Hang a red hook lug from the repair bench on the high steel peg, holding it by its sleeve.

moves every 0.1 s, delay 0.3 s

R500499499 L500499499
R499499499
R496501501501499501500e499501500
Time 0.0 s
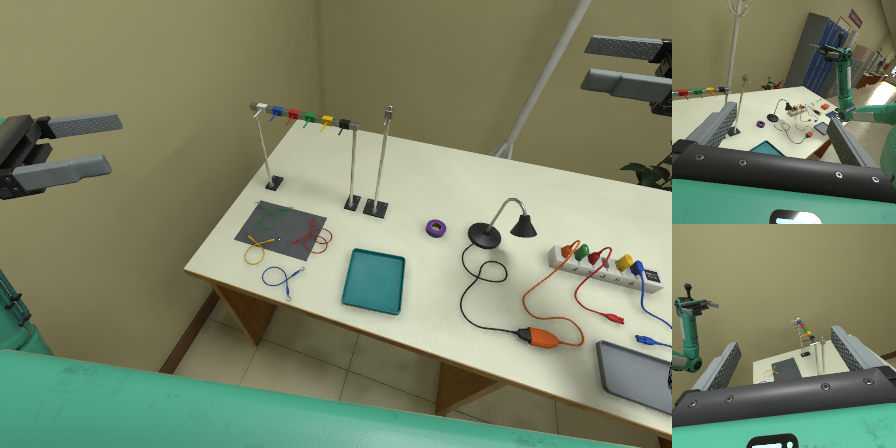C550 R583541350413506549549502587110e638614272 L438556326592508539540485410110e388637268

R490503504503499502500e498503499
R483505508504498504500e497504499
R477508512505498506500e496506499
R473512515505499507500e496507497
R469515517506499508500e495508496
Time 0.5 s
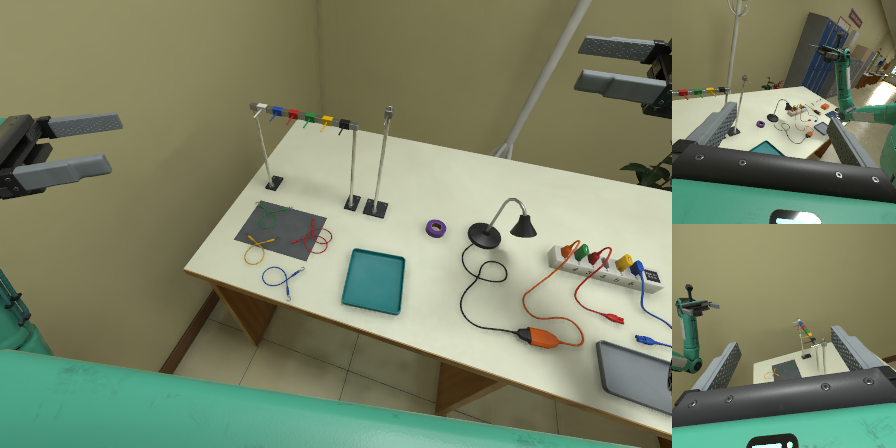C550 R580542352412503548548500588110e637615271 L438556326592508539540485410110e388636268

R466520518506501510500e494510495
R465526519506503511500e493512494
R465532519505505510500e493512493
R466539519503508510500e493512492
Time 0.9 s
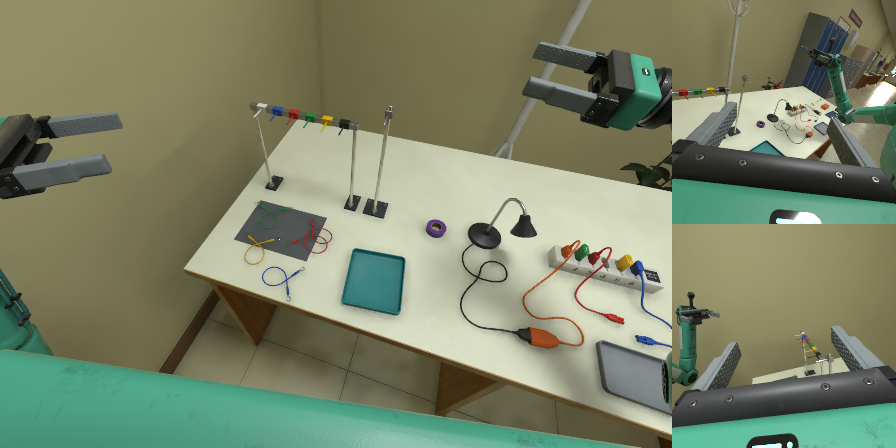C550 R569547358411492545546499589110e636618270 L438556326592508539540485410110e388636268

R467546517501510509500e492513492
R469553515498512507500e492513491
R471559512496514505500e492512491 L500499498
R474564507495515503500e493511490
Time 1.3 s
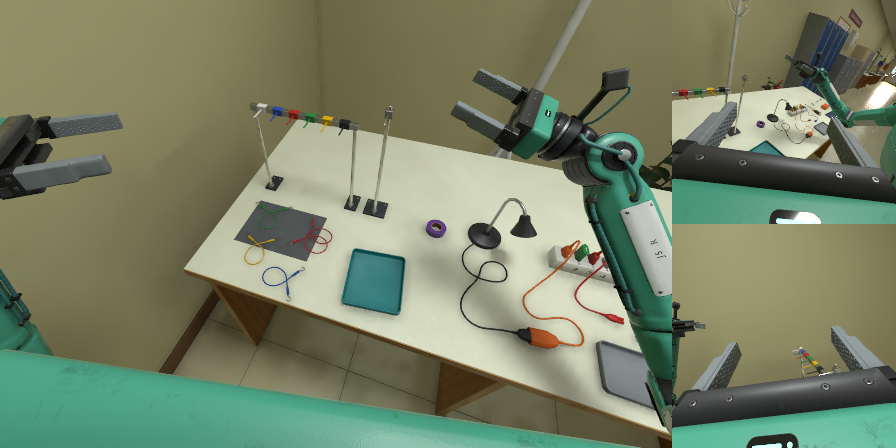C550 R552564368419474552554501584110e633624266 L438556326592508539540485410110e388636268

R478565501494515500500e494510490
R482564497492515497500e495508491
R485562493492514495500e496506493
R488556490492512494500e497505494
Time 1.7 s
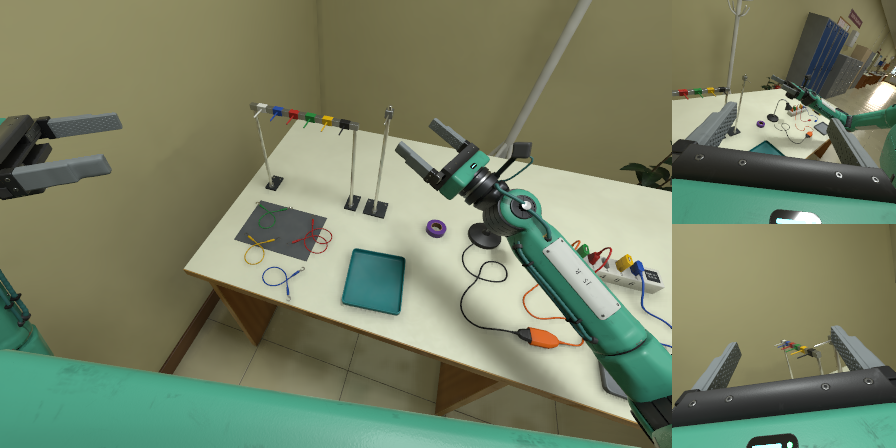C550 R541587373432472567568509573110e630628263 L438556326592508539540485410110e388637267

R490549488493509494500e498504495
R493538488494507495500e499502497
R496528490496505496500e499502498
R498517494497503497500e500501499
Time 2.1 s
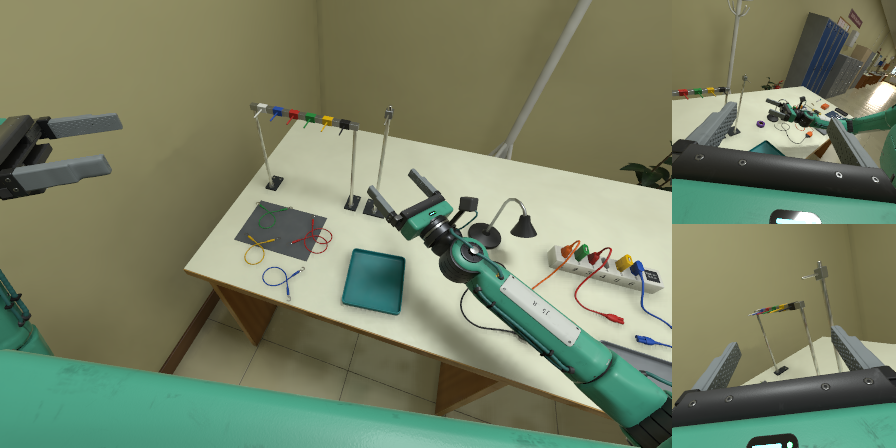C550 R533617370448486584583511554110e627633258 L438556326592508539540485410110e388636268

R500507497e500500501
Re500499501
hold
hold
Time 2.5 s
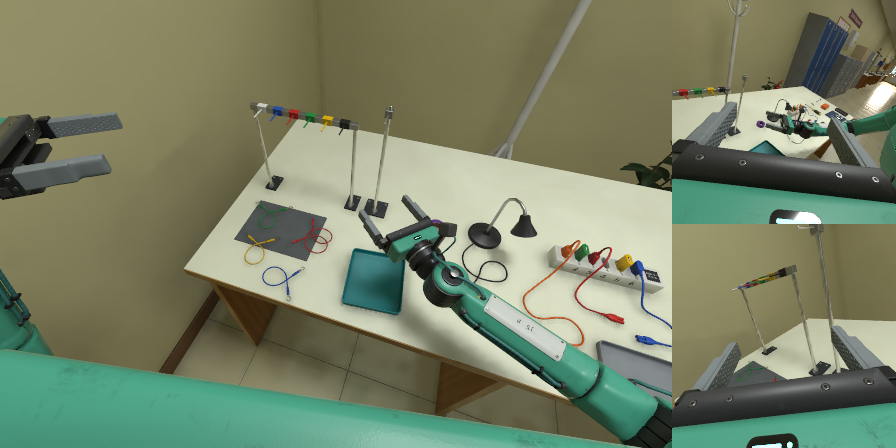C550 R531628367453494588587509548110e627634257 L438556326592508539540485410110e388636268

hold
hold
hold
R501498498
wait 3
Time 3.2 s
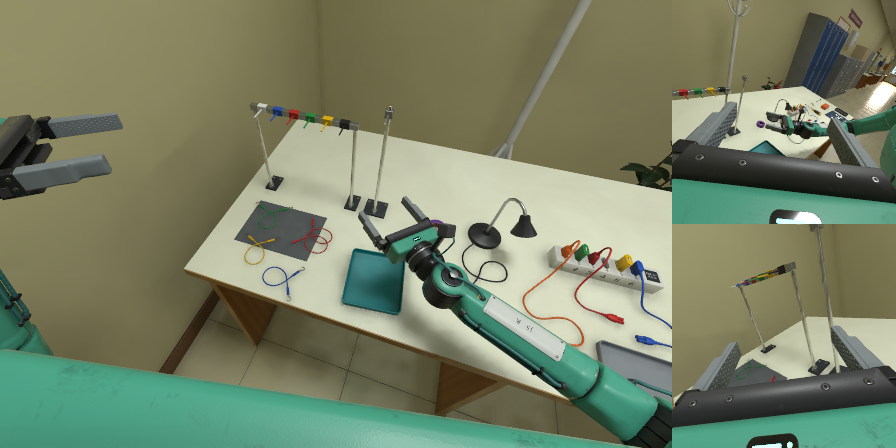C550 R531628367453494588587509548110e627633257 L438556326592508539540485410110e388637268

R496501500500500500497
R491505502500501500488
R485512505497503498500
R478518507494505496488
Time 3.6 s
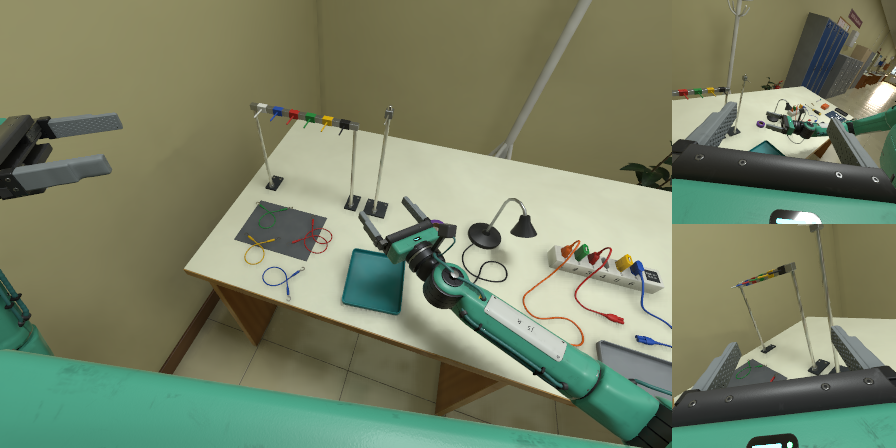C550 R531628367453494588587509548107e627634257 L438556326592508539540485410110e388637268

R472522508491507495500
R468525508489509494488
R466525507487511493500
R466525506486511493487
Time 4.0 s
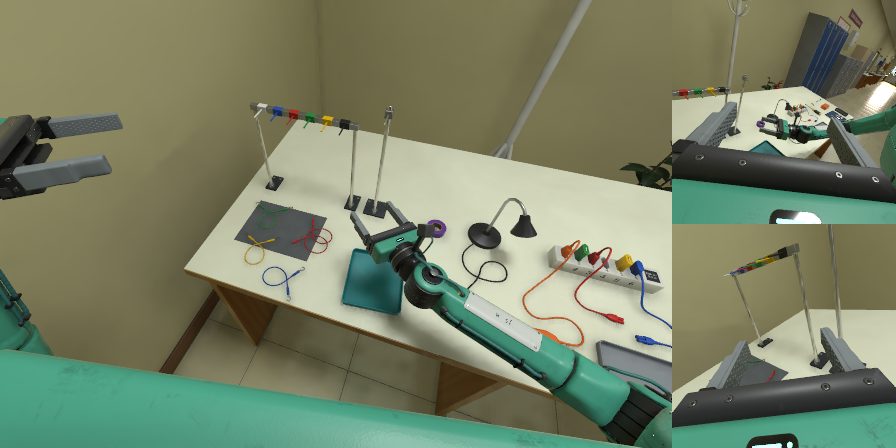C550 R521636370459503591591509541086e619635265 L438556326592508539540485410110e388636268

R466525505486510493500
R467526506486510494489
R468526507485511495500
R468527508485511496500
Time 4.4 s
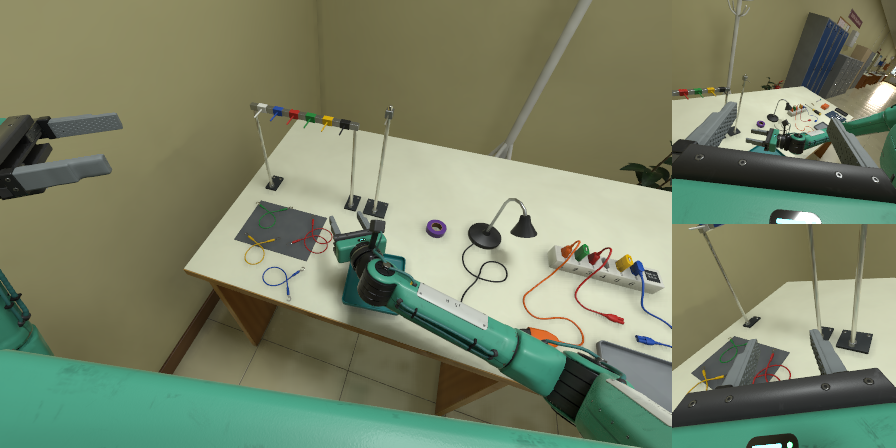C550 R506647373475525594597505524061e601638277 L438556326592508539540485410110e389636268

R470528510485510496500
R473528513486509497500
R479526517490507499500
R486523518494504500500
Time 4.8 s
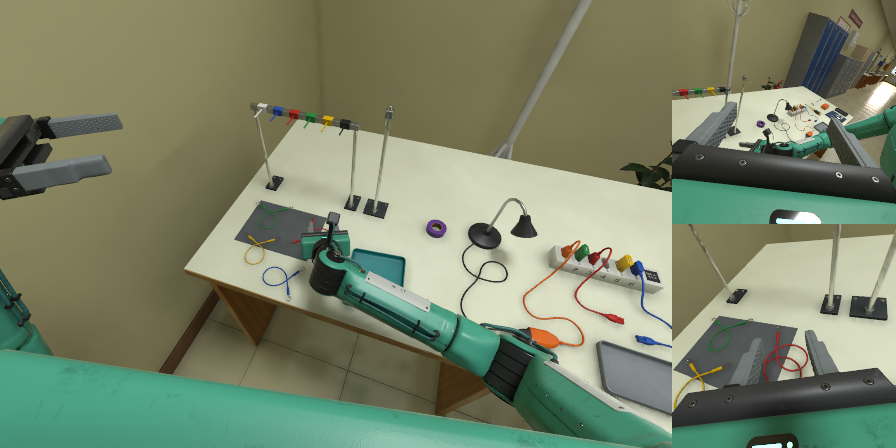C550 R493658377491544589600502510050e583640282 L438556326592508539540485410110e389636267

R494516514
R499508509
R501503504
hold
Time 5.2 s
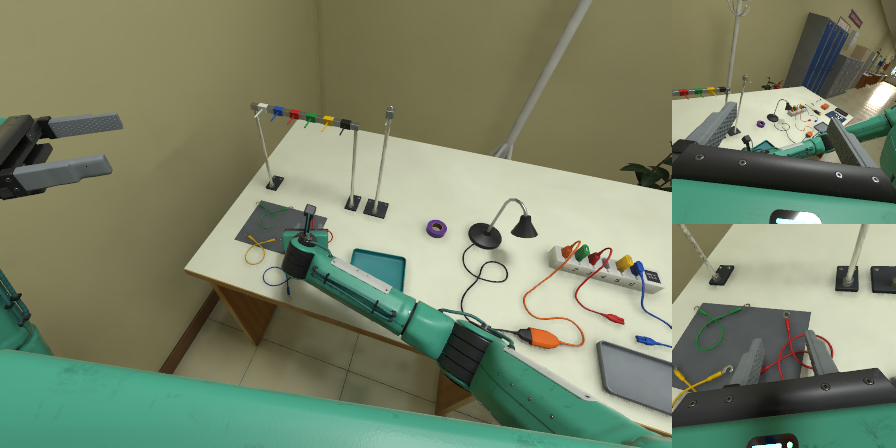C550 R485670384499556583600500500050e565638287 L438556326592508539540485410110e389636267

hold
R502500502500500500496
R503501505500500500483
R503504510
R503507515500500500487
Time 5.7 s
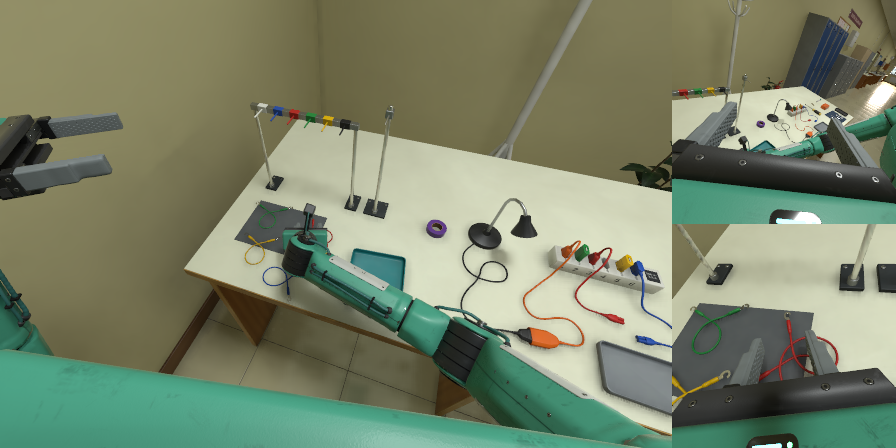C550 R485671386499556583600501501050e563637289 L438556326592508539540485410110e389636267

R504510518500500499500
R503511519
R502510514
R501507508
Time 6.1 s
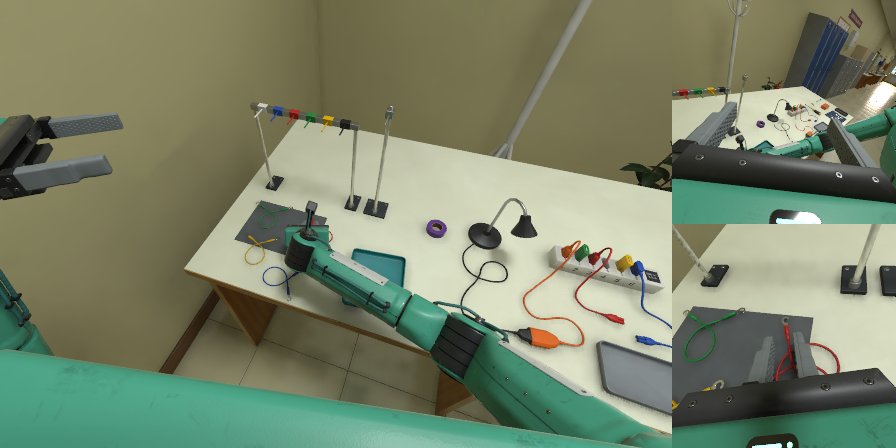C550 R486674392499556583600500501020e560634291 L438556326592508539540485410110e389636267

R502505505
R501504503
hold
hold
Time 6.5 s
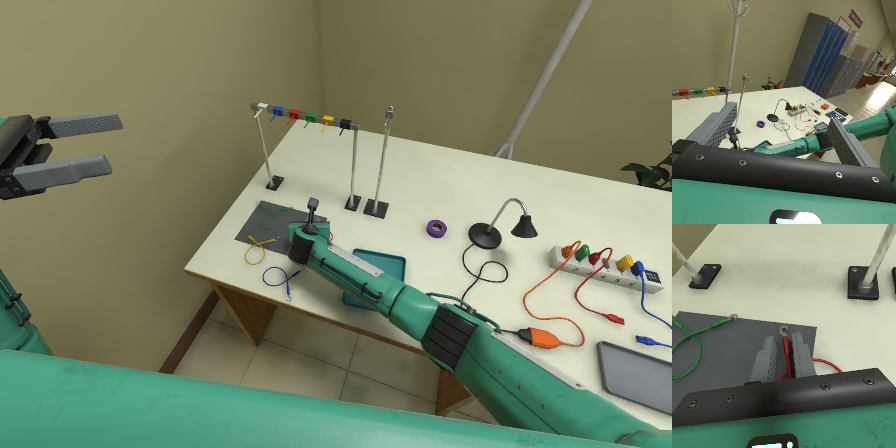C550 R486679398500556583600499501020e557632293 L438556326592508539540485410110e389636267

R501500499500500500480
hold
hold
hold
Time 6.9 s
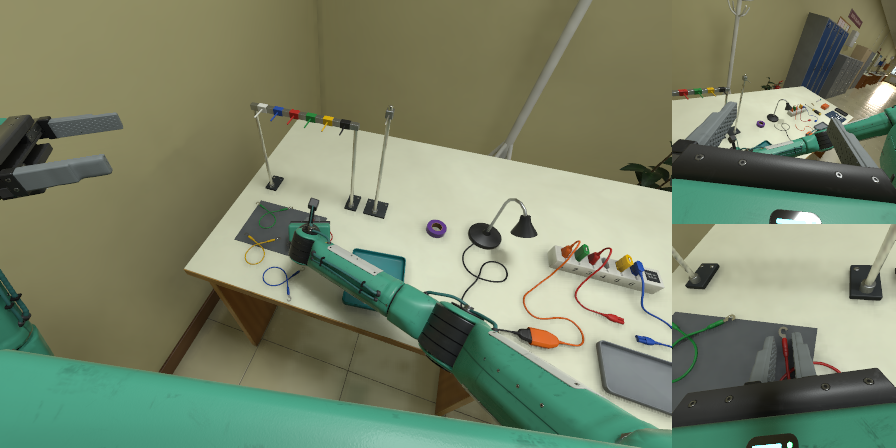C550 R486680399500556583600500501020e557632293 L438556326592508539540485410110e389636268

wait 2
R502495499
R502488499
R502476497501500500500
R504467493503500500500
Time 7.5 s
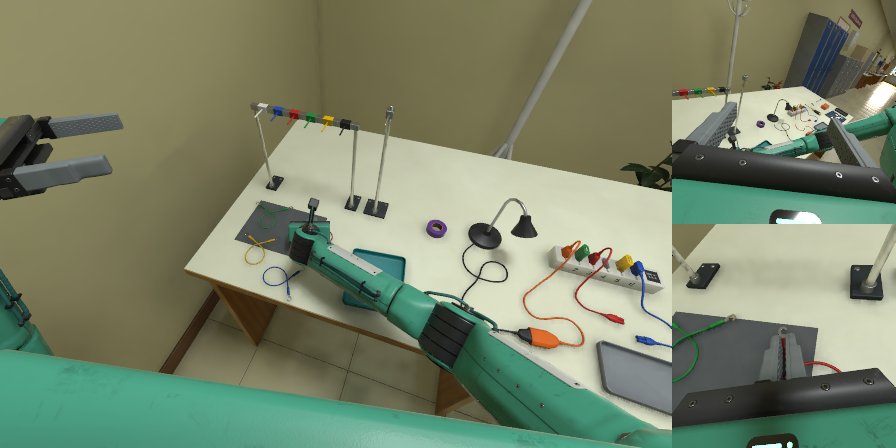C550 R486680399500556583600500501005e557632293 L438556326592508539540485410110e389636268

R506461489509502500500
R508459487515504500500
R510462486518505500500
R511466485519505499500
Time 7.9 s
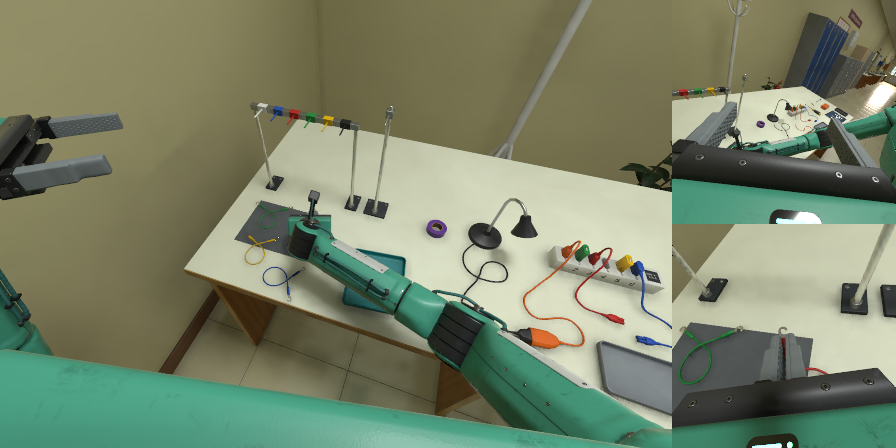C550 R488666396500551586600499500005e563633293 L438556326592508539540485410110e389636267

R513469485519504499500
R515470485519504499500
R517471485519505498500
R519473485519505498500
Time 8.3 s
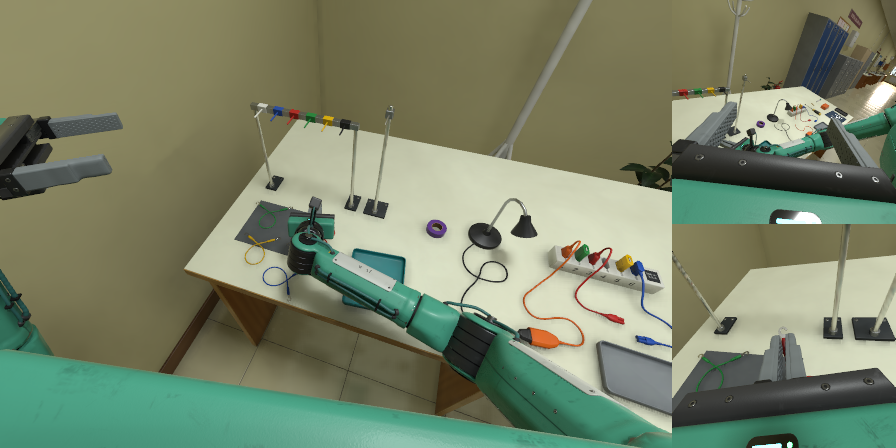C550 R491653391506530595600500494005e567636290 L438556326592508539540485410110e389636267

R520474485519505498500
R522474486519505497500
R523474487519504497500
R524474489518504497500
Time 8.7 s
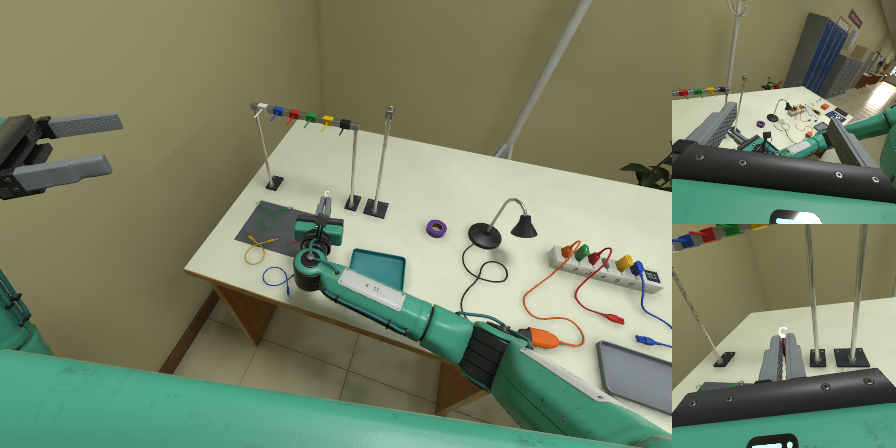C550 R500640384514499599599500486005e575638286 L438556326592508539540485410110e389636268

R525474491518505496500
R525473493518505496500
R526474496518505496500
R526473500518504496500
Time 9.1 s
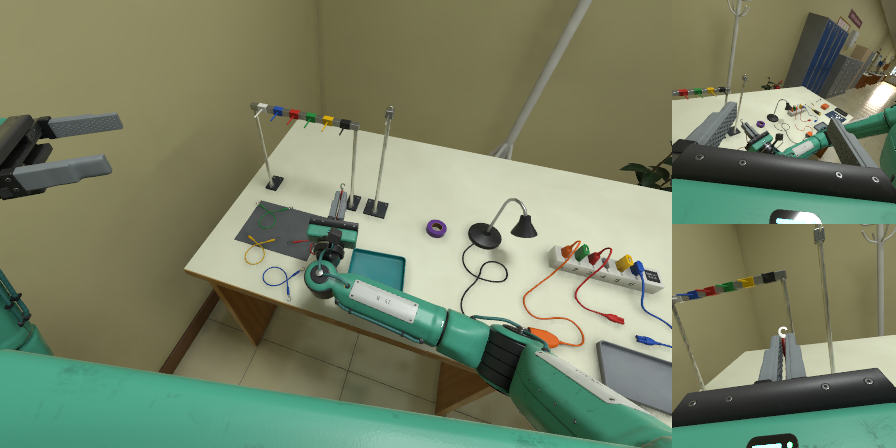C550 R510629380520471594598500480005e583637286 L438556326592508539540485410110e389636268

R526471506518504495500
R525469511517504495500e510483517
R521471516512503496500e508483518
R516474518506502498500e505486515
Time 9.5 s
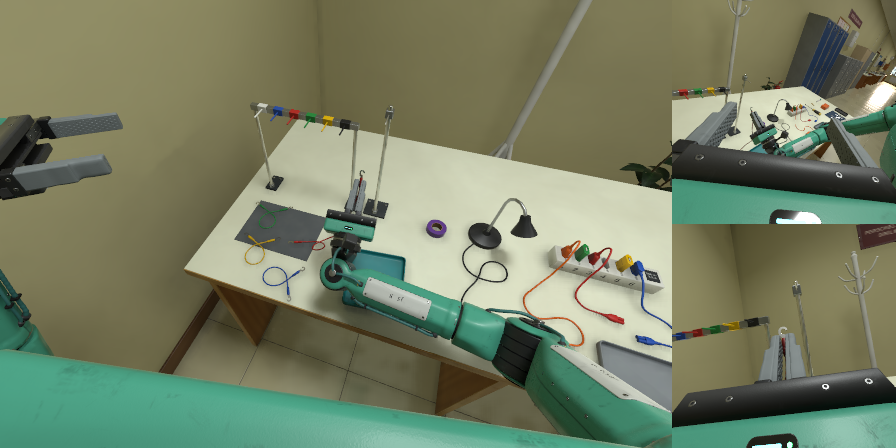C550 R520618380522449583597500474005e588635288 L438556326592508539540485410110e389636268

R510481515503501500500
R506489509
R503495504500500500500
hold
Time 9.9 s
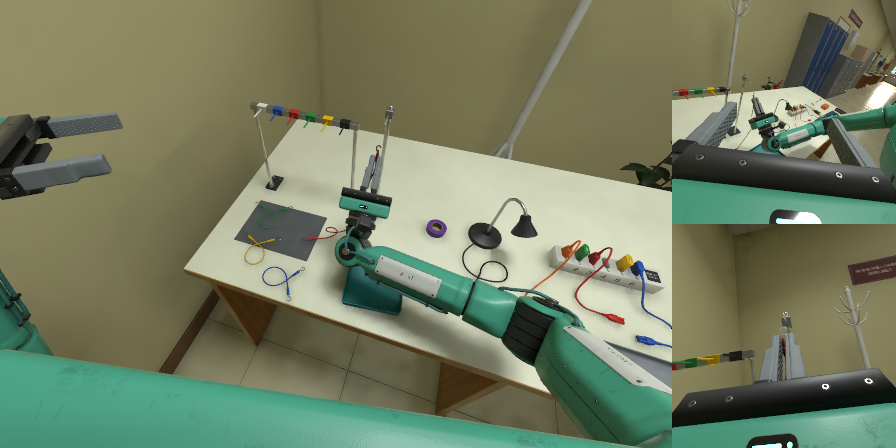C551 R528606388523436573595500470005e592627295 L438556326592508539540485410110e388636267

hold
hold
hold
hold
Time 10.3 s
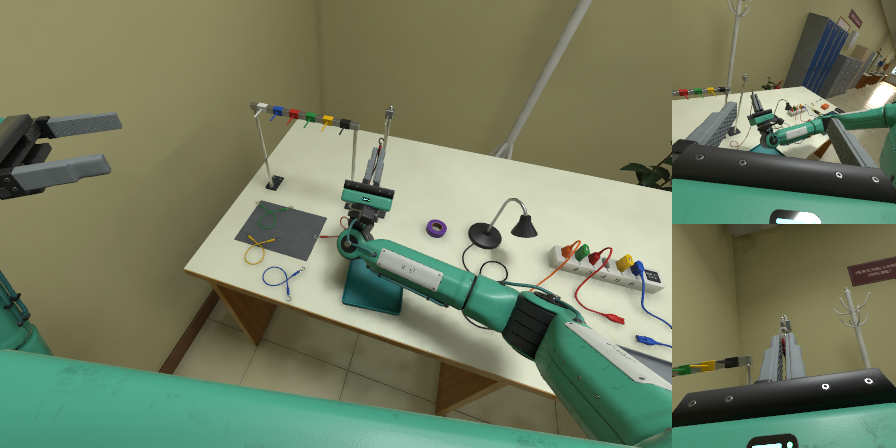C550 R529605389523436573595500470005e592627296 L438556326592508539540485410110e388636267

hold
hold
hold
hold
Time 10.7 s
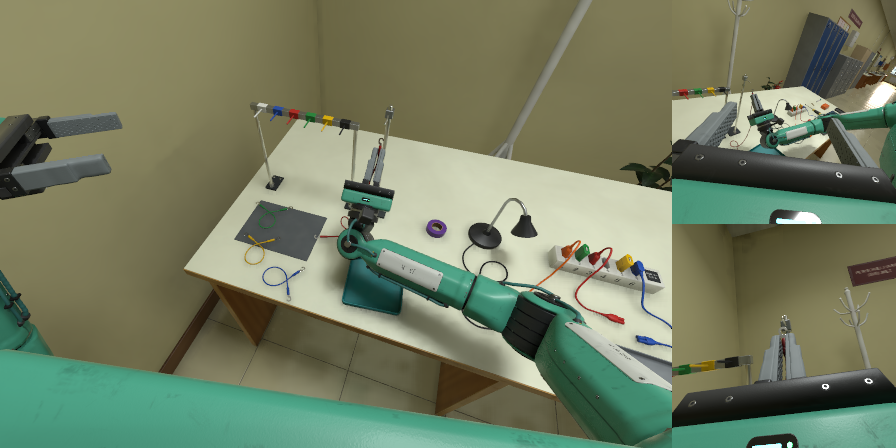C550 R529605389523436573595500470005e592627296 L438556326592508539540485410110e388636267

hold
hold
hold
hold
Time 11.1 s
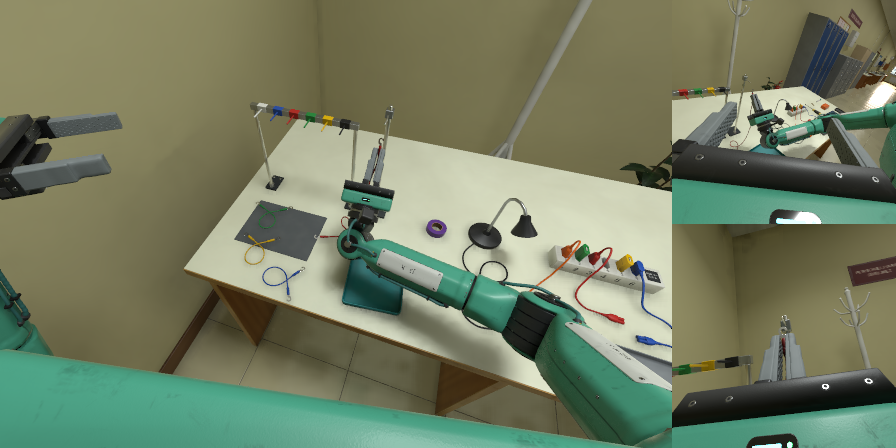C550 R529605389523436573595500470005e592627296 L438556326592508539540485410110e388636267

hold
hold
hold
hold
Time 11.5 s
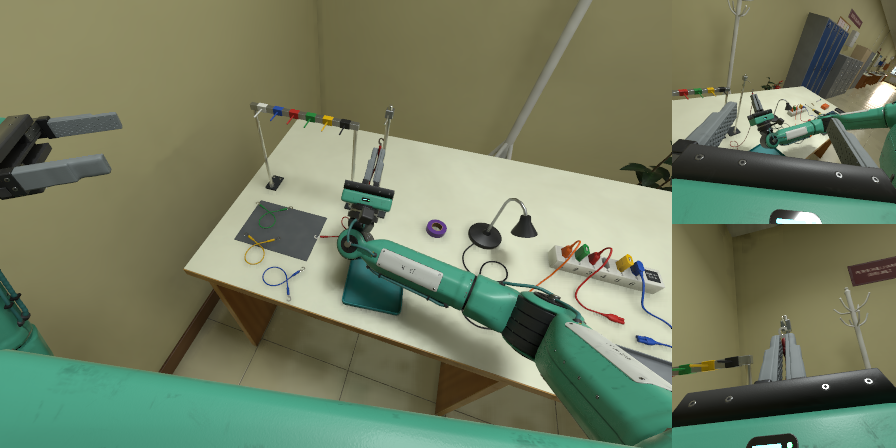C550 R529605389523436573595500470005e592627296 L438556326592508539540485410110e388636267

hold
hold
hold
hold
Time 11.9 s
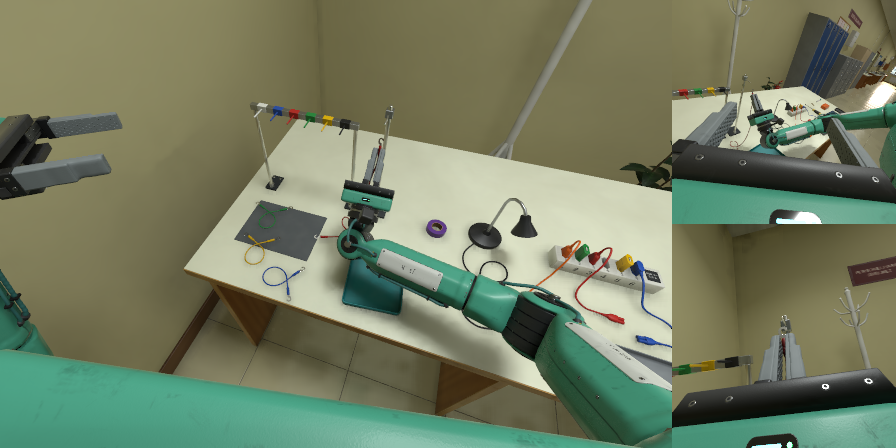C550 R529605389523436573595500470005e592627296 L438556326592508539540485410110e388636267

hold
R501497499
R501495499
R501493500
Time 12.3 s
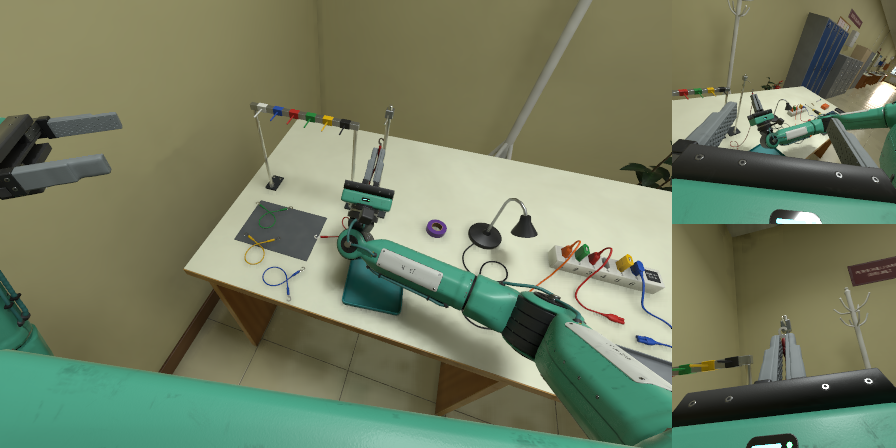C550 R529605389523436573595500470005e592627296 L438556326592508539540485410110e388636267

R501491500
R502489501
R503488502
R503490504
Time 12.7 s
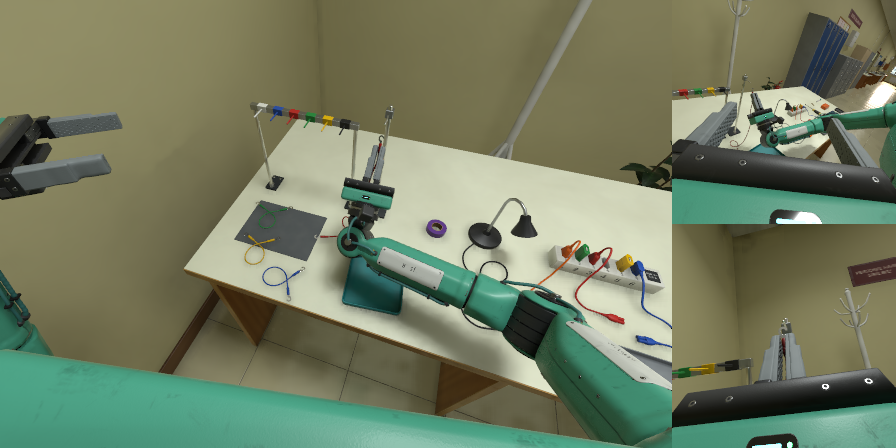C550 R529603390523436573595500470005e592626296 L438556326592508539540485410110e388636267

R503492505
R502494505
R502496504
R502498503
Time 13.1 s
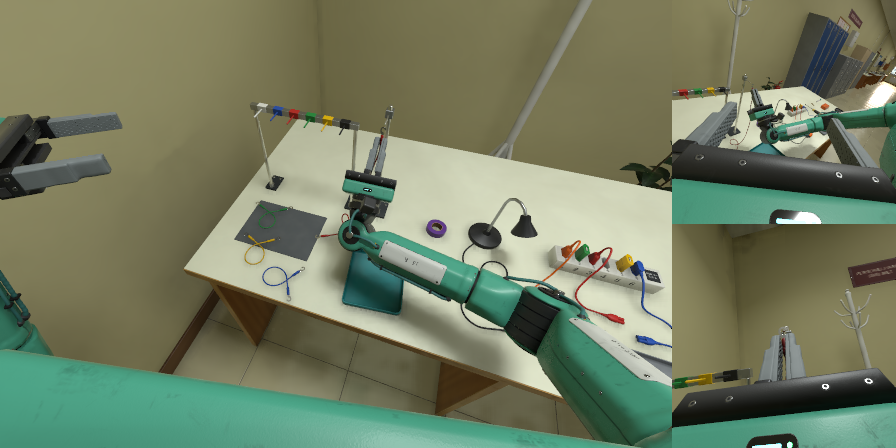C550 R529599392523436573595500470005e593624298 L438556326592508539540485410110e388636267

R503499502
R503499502
R503499503
R502499503
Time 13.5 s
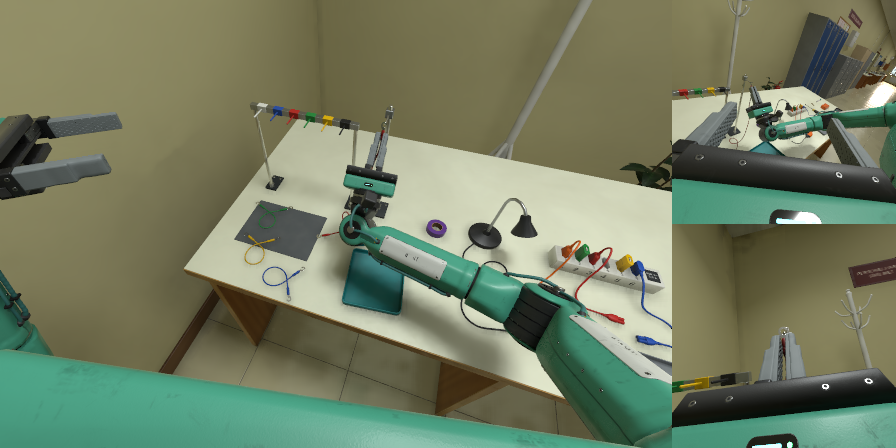C550 R530598394523436573595500470005e592624299 L438556326592508539540485410110e388636267

R502499504
R503499506
R504499507
R504500507
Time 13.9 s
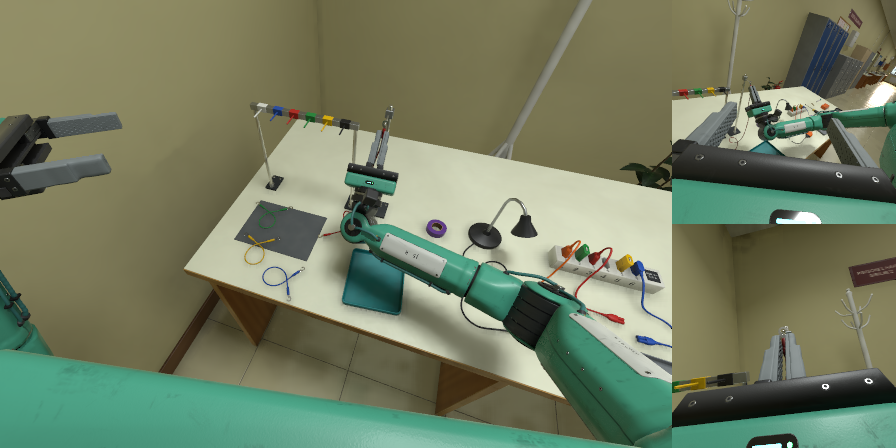C550 R530598396523436573595500470005e592623299 L438556326592508539540485410110e388636267

R504500508
R503499506
R503500504
hold
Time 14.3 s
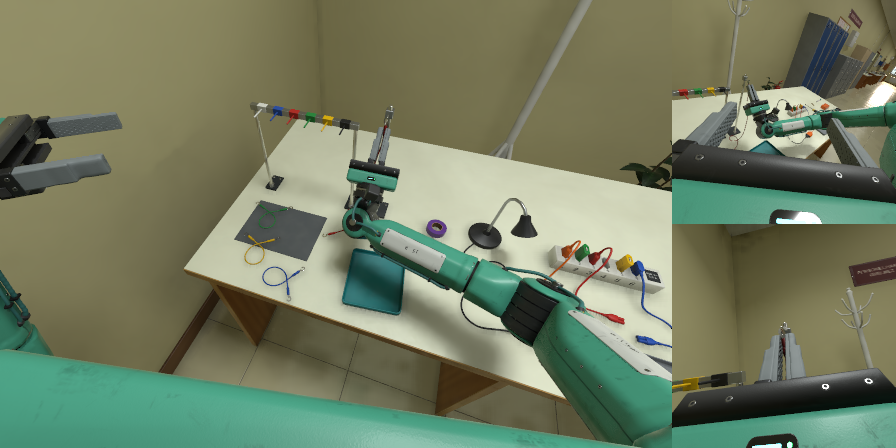C550 R532598399523436573595500470005e591622300 L438556326592508539540485410110e388636267

hold
hold
hold
hold
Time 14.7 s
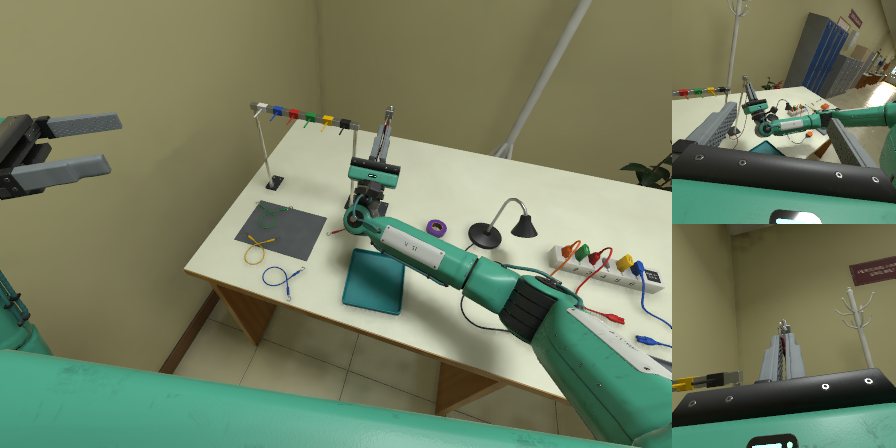C550 R532598401523436573595500470005e591622301 L438556326592508539540485410110e388636267

hold
hold
hold
hold
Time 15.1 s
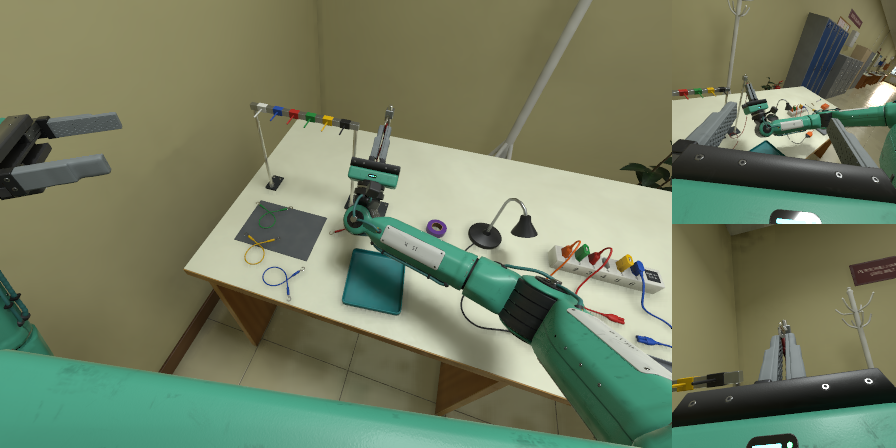C550 R532598401523436573595500470005e591622301 L438556326592508539540485410110e388636267

hold
hold
hold
hold
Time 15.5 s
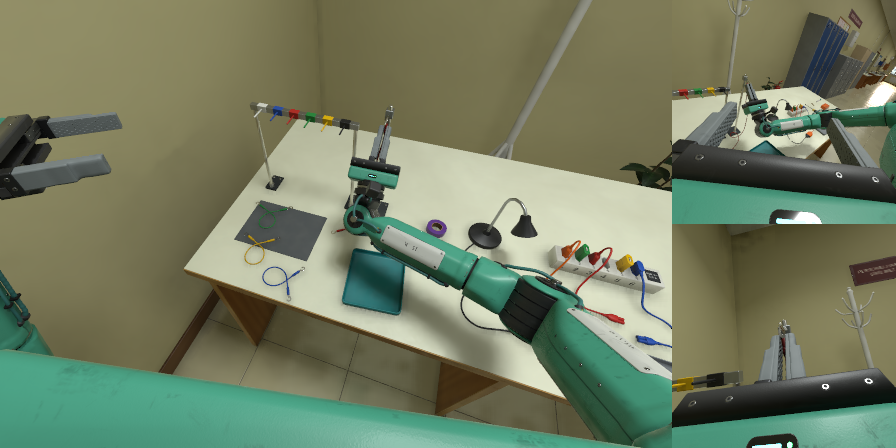C550 R532598401523436573595500470005e591622301 L438556326592508539540485410110e388636267

hold
hold
hold
R501499499500500500519
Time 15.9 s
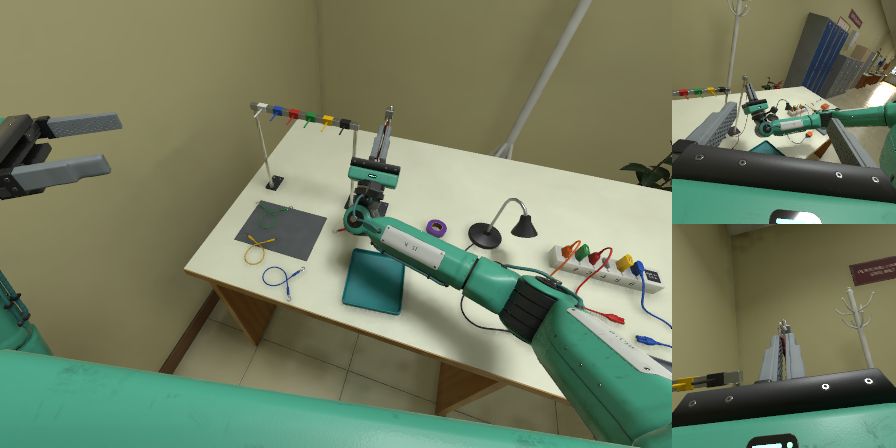C550 R532598401523436573595500470005e591622301 L438556326592508539540485410110e388636267

hold
hold
hold
R501499498500500500520
R500499494
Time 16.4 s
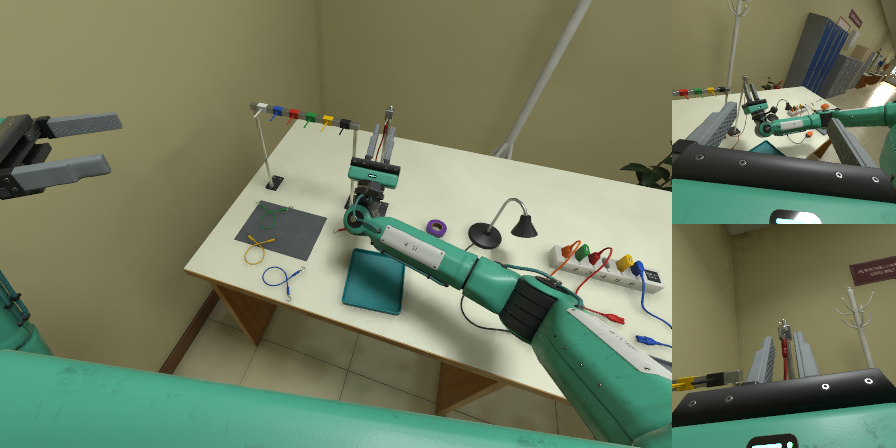C550 R532599401523436573595500470024e591622301 L438556326592508539540485410110e388636267

R498499489500500500512
R495498481499500500500e504503496
R492498473498500501514e505506492
R491498468493500503500e506511487
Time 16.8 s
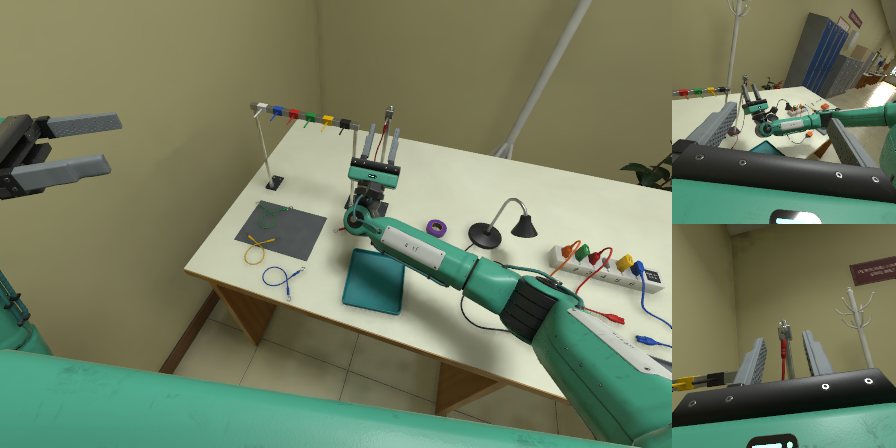C551 R532599401523436573595500470044e591622301 L438556326592508539540485410110e388636267

R492499467487501505510e505514484
R492499468484501505500
R491499469484500505500
R492499472486500505500
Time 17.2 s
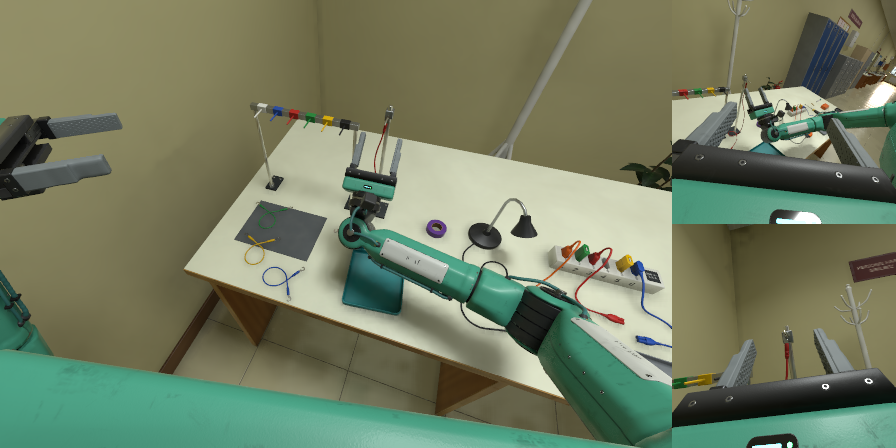C551 R529599390524441577595500470070e594625297 L438556326592508539540485410110e389636267

R493498476489500504500
R495498482493500502500
R497498487497500501500
R499498493
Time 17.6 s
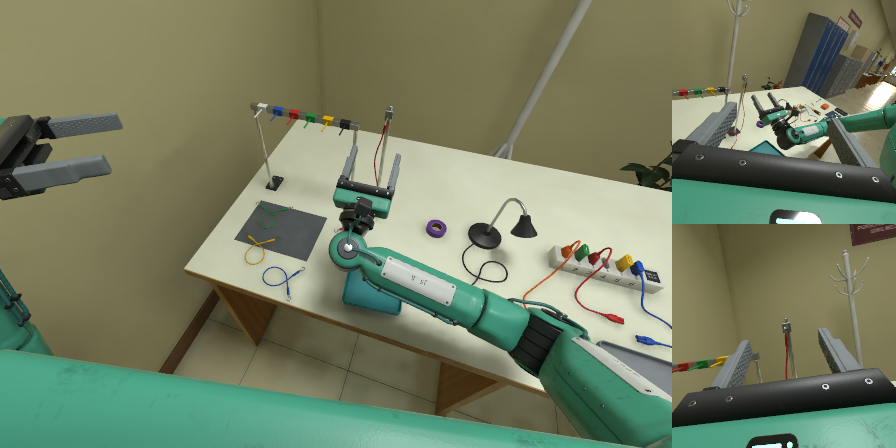C550 R524599376528465589595500470080e593633289 L438556326592508539540485410110e389637268

hold
hold
hold
hold
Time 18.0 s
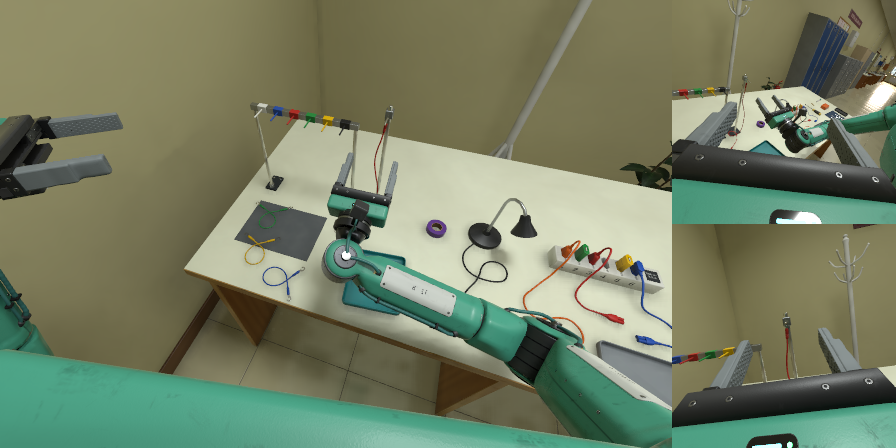C550 R523598372528469591595499470080e592634288 L438556326592508539540485410110e389636268

hold
hold
hold
hold
